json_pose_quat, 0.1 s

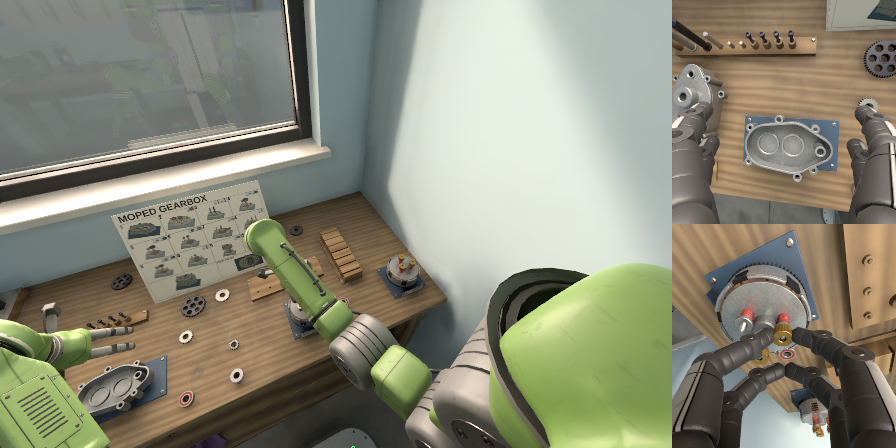R 490 -114 105, -10 -29 -95, 93 -36 1, 14, tips 18 -15 147, 18 14 146, -18 7 143, -18 -6 143. L 511 394 165, 40 14 -91, 3 -99 -15, 126, tips 18 74 147, 18 -74 147, -18 -74 147, -18 74 147. Base. Camera 106 -31 779, 64 -28 -72, -41 -91 0
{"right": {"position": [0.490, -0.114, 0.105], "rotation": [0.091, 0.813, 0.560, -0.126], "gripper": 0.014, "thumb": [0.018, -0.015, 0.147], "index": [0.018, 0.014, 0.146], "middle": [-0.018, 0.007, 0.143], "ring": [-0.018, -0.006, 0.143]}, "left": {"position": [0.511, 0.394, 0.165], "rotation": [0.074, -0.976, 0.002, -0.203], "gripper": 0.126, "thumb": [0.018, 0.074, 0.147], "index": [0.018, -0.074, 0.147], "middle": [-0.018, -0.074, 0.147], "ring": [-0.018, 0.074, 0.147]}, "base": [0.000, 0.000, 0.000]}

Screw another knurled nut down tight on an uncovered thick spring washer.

{"right": {"position": [0.487, -0.113, 0.105], "rotation": [0.075, 0.878, 0.453, -0.138], "gripper": 0.000, "thumb": [0.018, -0.005, 0.143], "index": [0.018, 0.001, 0.141], "middle": [-0.018, 0.003, 0.141], "ring": [-0.018, -0.003, 0.141]}, "left": {"position": [0.512, 0.394, 0.165], "rotation": [0.075, -0.976, 0.002, -0.202]}}
